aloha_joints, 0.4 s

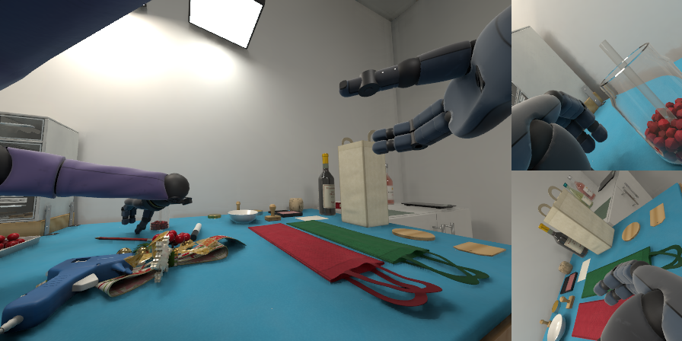R joints 105 34 -75 143 -151 86 6, 503 -19 224, 47 88 -7, 79 -45 -40, 83, tips 17 -11 104, 26 92 107, 7 92 107. L joints 96 55 -87 82 25 -112 108, 612 559 29, -1 48 -88, 1 -88 -48, 32, tips 17 -16 106, 26 -64 107, 7 -64 107. Torso joints 159. Camera 271 34 145, 92 37 8, 38 -93 0
[1.679, 0.961, -1.522, 1.434, 0.432, -1.961, 1.883, 0.39, 0.017, -0.016, 0.106, 0.026, -0.064, 0.107, 0.007, -0.064, 0.107, 1.839, 0.586, -1.313, 2.491, -2.633, 1.506, 0.109, 1.00, 0.017, -0.011, 0.104, 0.026, 0.092, 0.107, 0.007, 0.092, 0.107, 0.159]

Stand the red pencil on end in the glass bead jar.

[1.717, 1.070, -1.485, 1.623, 0.433, -1.935, 1.834, 0.39, 0.017, -0.016, 0.106, 0.026, -0.064, 0.106, 0.007, -0.064, 0.107, 1.839, 0.586, -1.313, 2.491, -2.633, 1.506, 0.109, 1.00, 0.017, -0.011, 0.104, 0.026, 0.092, 0.107, 0.007, 0.092, 0.107, 0.159]
